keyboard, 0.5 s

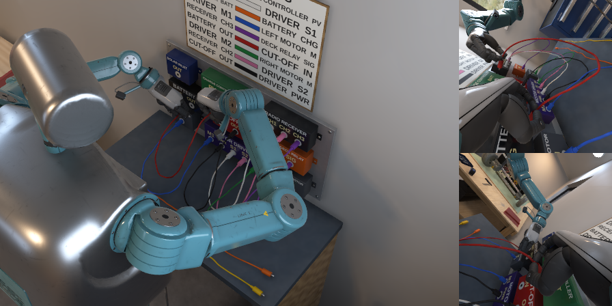R -48 1029 1062, -3 94 33, -69 -26 68, 0, tips 18 37 106, 19 54 108, 6 45 65. L -138 1137 1167, 33 93 16, -78 17 60, 0, tips 17 -36 106, 19 -53 108, 6 -44 67. Base. Camera 1308, 0 74 67, 100 0 0

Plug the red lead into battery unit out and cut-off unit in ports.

R> a3 f26 w16 i8 q11 j2
